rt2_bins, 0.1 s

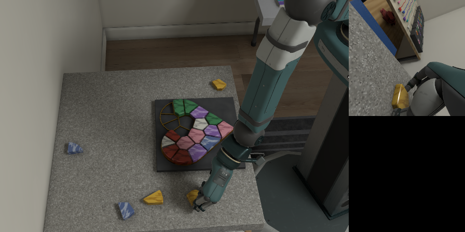R 597 144 17, 36 -31 -88, 66 75 0, 25, tips 15 18 124, 15 73 125, 7 44 73. Base. Camera 887 651 1063, -25 -59 -77, -92 39 0

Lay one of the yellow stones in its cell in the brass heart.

0 128 128 128 134 134 119 231 128 128 128 128 128 128 128 128 127 128 128 128
